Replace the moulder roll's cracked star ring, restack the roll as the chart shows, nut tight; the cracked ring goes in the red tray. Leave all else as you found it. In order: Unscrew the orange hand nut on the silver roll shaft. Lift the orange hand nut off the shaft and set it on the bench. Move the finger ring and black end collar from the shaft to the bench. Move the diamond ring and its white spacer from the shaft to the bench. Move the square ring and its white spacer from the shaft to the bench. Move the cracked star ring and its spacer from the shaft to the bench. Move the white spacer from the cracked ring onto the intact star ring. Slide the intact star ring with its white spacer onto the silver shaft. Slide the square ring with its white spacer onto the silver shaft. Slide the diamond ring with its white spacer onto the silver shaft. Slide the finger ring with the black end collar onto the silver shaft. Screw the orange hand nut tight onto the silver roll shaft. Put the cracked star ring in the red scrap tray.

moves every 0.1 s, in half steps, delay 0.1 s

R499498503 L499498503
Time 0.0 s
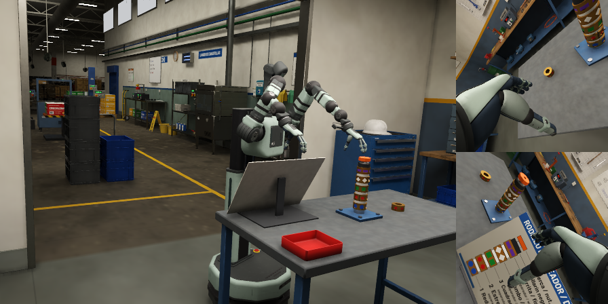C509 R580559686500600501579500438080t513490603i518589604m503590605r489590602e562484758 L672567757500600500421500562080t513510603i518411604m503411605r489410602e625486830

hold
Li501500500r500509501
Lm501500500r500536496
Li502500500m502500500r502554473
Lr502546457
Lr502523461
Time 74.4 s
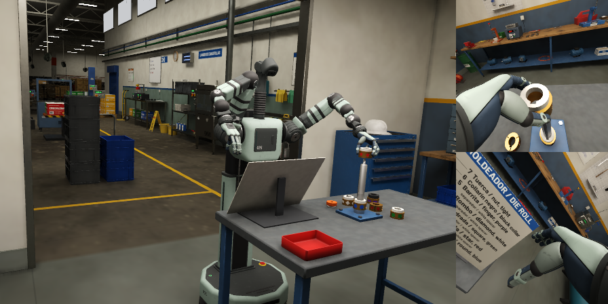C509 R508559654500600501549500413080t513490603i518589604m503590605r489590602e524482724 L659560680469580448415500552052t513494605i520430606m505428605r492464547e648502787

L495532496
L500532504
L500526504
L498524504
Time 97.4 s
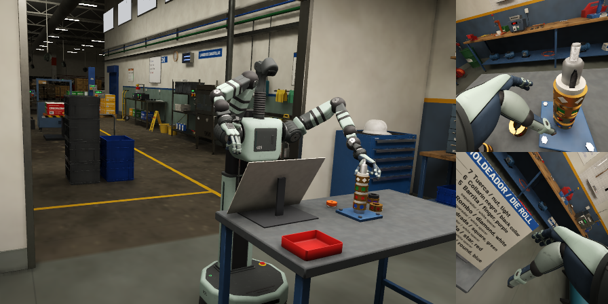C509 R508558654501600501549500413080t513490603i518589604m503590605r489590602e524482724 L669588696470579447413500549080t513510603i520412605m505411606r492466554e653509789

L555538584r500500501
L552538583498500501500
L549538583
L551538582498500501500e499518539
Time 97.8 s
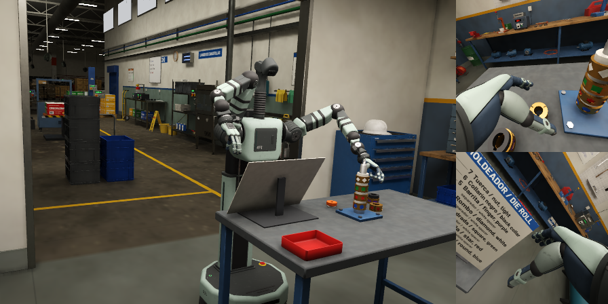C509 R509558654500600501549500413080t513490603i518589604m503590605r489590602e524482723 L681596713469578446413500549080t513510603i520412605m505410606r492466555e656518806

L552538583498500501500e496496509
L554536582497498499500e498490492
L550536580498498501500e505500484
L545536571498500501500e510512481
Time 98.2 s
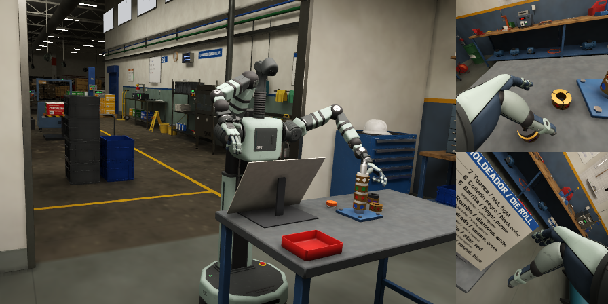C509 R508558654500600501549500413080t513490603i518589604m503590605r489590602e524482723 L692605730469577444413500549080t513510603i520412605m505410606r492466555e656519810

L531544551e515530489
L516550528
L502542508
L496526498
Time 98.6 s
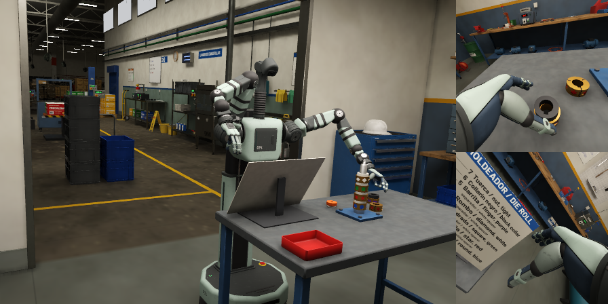C509 R509558654500600501549500413080t513490603i518589604m503590605r489590602e524482723 L699614739469577444413500549080t513510603i520412605m505410606r492466555e659524808

L495510496
hold
L498498501
hold
hold
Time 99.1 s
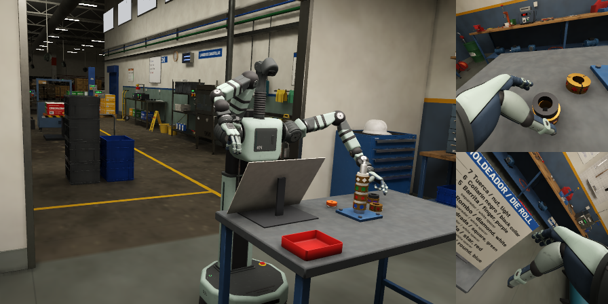C509 R508558654500600501549500413080t513490603i518589604m503590605r489590602e524482723 L698617739469577444413500549080t513510603i520412605m505410606r492466555e660528808

hold
hold
L494508497t500493501i500503500m500502499
L492522491t500489501i500506500m500506499
L492536486t500487501i500509500m500509499
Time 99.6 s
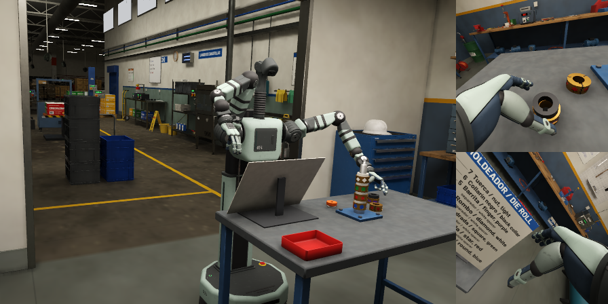C509 R508558654500600501549500413080t513490603i518589604m503590605r489590602e524482723 L698618738469577444413500549080t513509603i520413605m505411606r492466555e660528808

L491544484t500488500i500509499m500510500
L490538487t500488500i500509499m500511500
L492526491t500497500i500509500m500511500
L497512495t500499500i500510500m500512500
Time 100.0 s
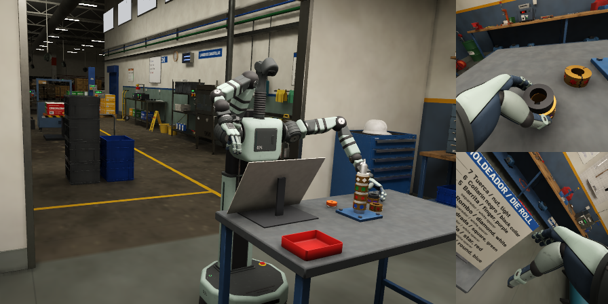C509 R509558654500600501549500413080t513490603i518589604m503590605r489590602e524482723 L697626735468577444413500549060t513496604i519425605m505422605r492466555e662536808

Li500506500m500511500
Lt500484500m500502500r500500499
Lt501470497i499508500m500505499r500500498
Lt502460492i499513498m500510497
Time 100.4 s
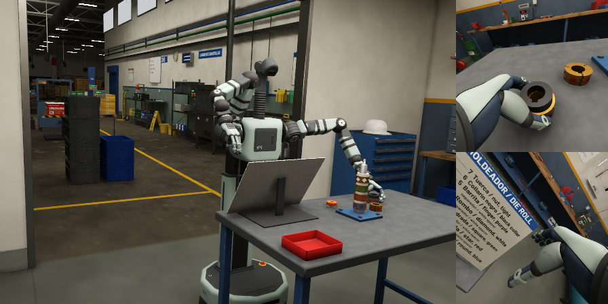C509 R509558654500600501549500413080t513490603i518589604m503590605r489590602e524482723 L697628735469577444413500549054t513497604i520431605m505431605r492466555e662538807

Lt502463492m500512497r500500497
Li499516498m500514497
Lr500500498
Lr500500498
Lr500500498
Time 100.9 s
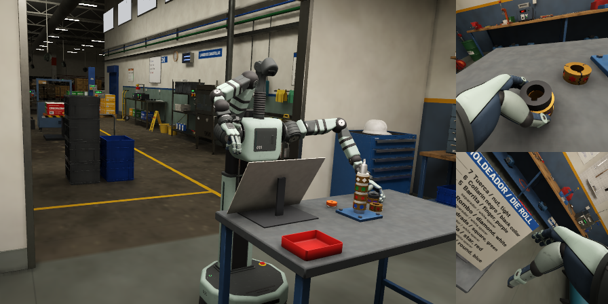C509 R508558654500600501549500413080t513490603i518589604m503590605r489590602e524482723 L696628735468577444413500549052t513494604i520430605m505430605r492466551e662538807

L501494497
L501486497t503465492r500500498
L498472497
L495446496
L491422492497500499500t505466493i498517498r500499499
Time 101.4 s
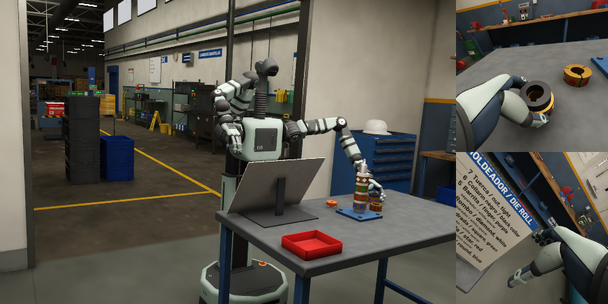C509 R509558654500600501549501413080t513490603i518589604m503590605r489590602e524482723 L697625734469577444413499549052t511493604i520429605m505429605r492466549e662536807

L482404480
L472400467
L463404452502500499500e473426481
L457414444r499499499
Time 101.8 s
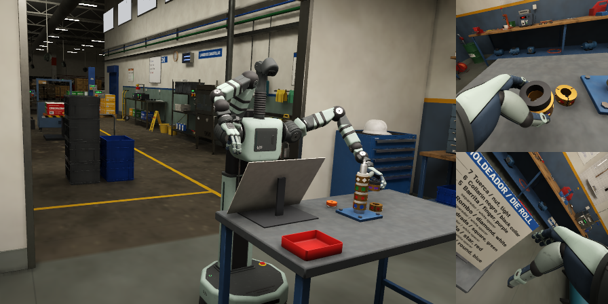C509 R508558654500600501549500413080t513490603i518589604m503590605r489590602e524482723 L692605728469577444412500548052t512493604i520429605m505429605r492465548e656517805

L455416441502502499500
L455416441502502499500
L454416439
L452416440502500499500
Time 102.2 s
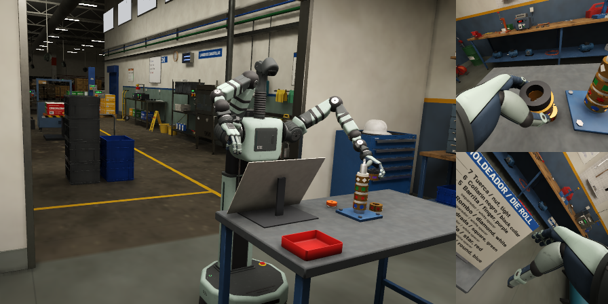C509 R509558654500600501549500413080t513490603i518589604m503590605r489590602e524481723 L684590716469578445413500549052t512493604i520429605m505429605r491464547e651507801

L452416440
L454416439501502497500
L454418439501502497500
L456418442
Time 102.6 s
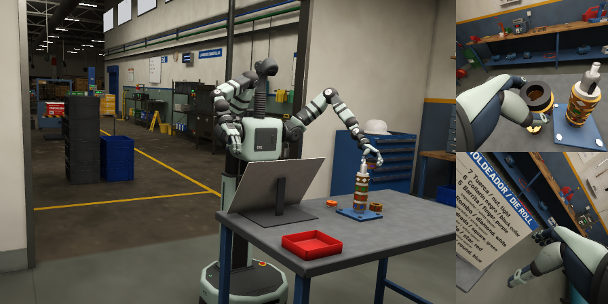C509 R508558654500600501549500413080t513490603i518589604m503590605r489590602e524481723 L674574703469579446413500550052t512493604i520429605m505429605r491464547e642496794

L459426448502500499500
L466438457
L476454470
L486470483
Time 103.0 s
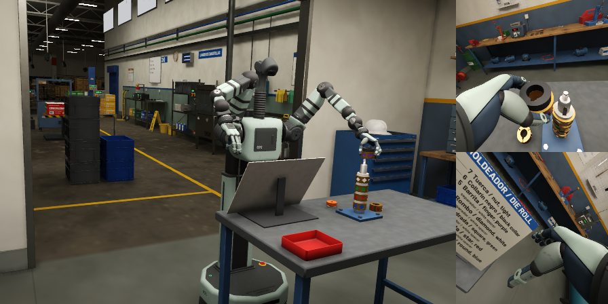C509 R508559654500600501549500413080t513490603i518589604m503590605r489590602e524481724 L667561692470579447413500550052t512493604i520429605m505429605r491464547e633488787

L493484495
L496490500
hold
hold
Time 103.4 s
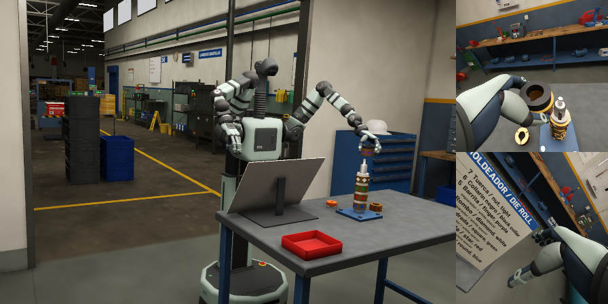C509 R509558654500600501549500413080t513490603i518589604m503590605r489590602e524481724 L665558691470579447413500550052t512493604i520429605m505429605r491464547e631487786

hold
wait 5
L492496493t505466493r500499500
L485498481
L474498462
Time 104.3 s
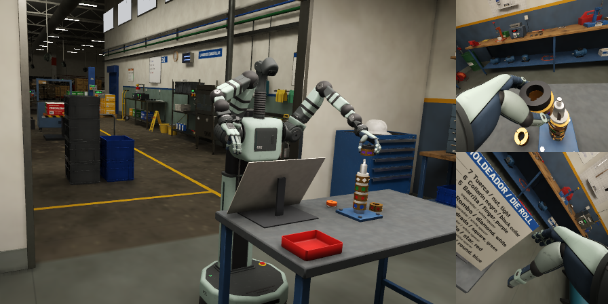C509 R509558654500600501549500413080t513490603i518589604m503590605r489590602e524481724 L664558689470579447413500550052t513493604i520429605m505429605r491464547e630487784

L470500451
L471510457
L480522472
L489528488
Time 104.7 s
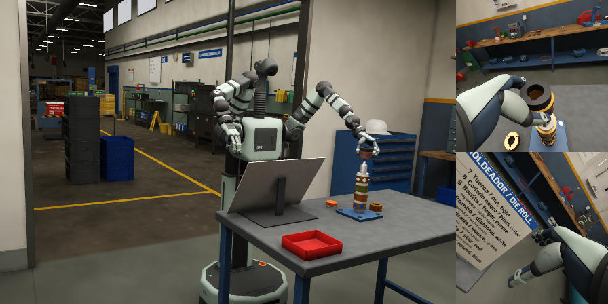C509 R508559654500600501549500413080t513490603i518589604m503590605r489590602e524481724 L659561680470579447413500550052t514493605i520429605m505429605r491464547e629487777

L497530499
L499530503
L499528503
L498526504
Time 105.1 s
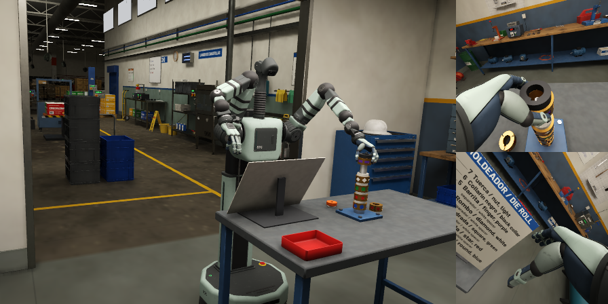C509 R508558654500600501549500413080t513490603i518589604m503590605r489590602e524481724 L659568679470579447413500550052t514493605i520429605m505429605r491464547e631490773

L498526504
L499528503
L499528503
L499524503
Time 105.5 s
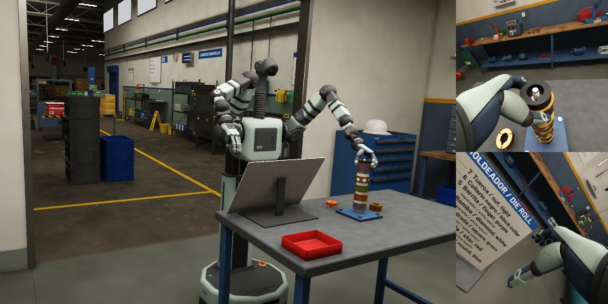C509 R508558654500600501549500413080t513490603i518589604m503590605r489590602e524481724 L659575679470579447413500550052t514493605i520429605m505429605r491464547e633492771

L499516503t502466493
L498508501
hold
hold
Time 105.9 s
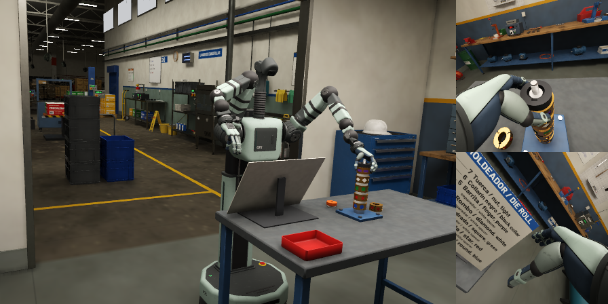C509 R508558654500600501549500413080t513490603i518589604m503590605r489590602e524481724 L659578679470579447413500550052t514493605i520429605m505429605r491464547e634494769

hold
Lt501482499i499509500m500507499
Lt500499500i499500500m500501500
Lt500501500i500499500m500499500
Li500499500
Lt500500499i500499500m500499500
L498498504t500500499i500499500m500499500
L504494511t500504500i500495500m500495500
